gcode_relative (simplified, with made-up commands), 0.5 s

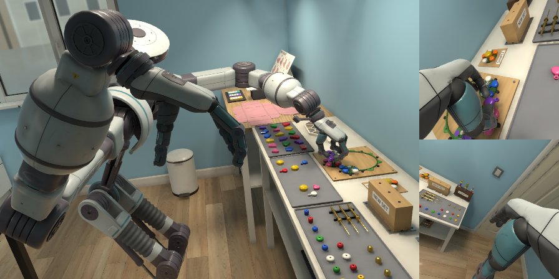R 475 -702 1300, 0 0 -100, 100 0 0, 119, tips 21 -14 152, 30 130 154, 6 130 155. L 838 48 902, -1 2 -100, -86 51 1, 7, tips 24 -38 133, 27 -75 135, 9 -56 79. Camera 611 -1231 1546, -19 91 -37, 98 15 -13

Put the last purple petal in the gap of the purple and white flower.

T1 G91 G1 X0.0 Y-0.1 Z0.0
T2 G91 G1 X42.6 Y71.9 Z-0.5 A0.0 B0.0 C-26.2 S0.0
T2 M100 (middle) 0.0 -0.7 -1.1
